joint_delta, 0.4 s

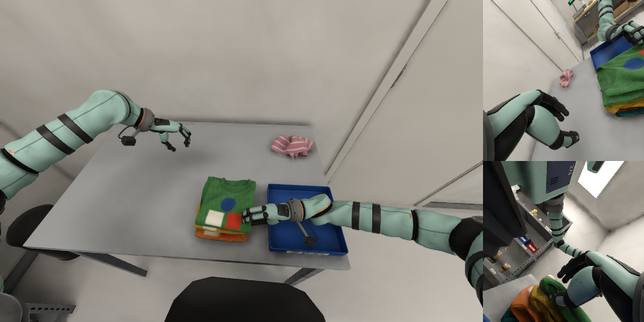R joints 49 49 -81 101 -8 45 33, 322 4 93, -12 81 -57, -8 57 82, 24, tips 12 21 104, 18 58 105, 4 58 105. L joints 49 67 -37 97 116 -70 -8, 517 241 182, 1 -9 -100, -53 84 -8, 30, tips 13 -18 104, 17 -60 105, 3 -60 105. Torso joints 272. Base. Camera 124 7 595, 64 6 -77, 8 -100 -1

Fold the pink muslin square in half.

R497543501513491523495499t500500500i500500500m500501500 L500500500500500500500499t500500500i500500500m500500500 B500500500
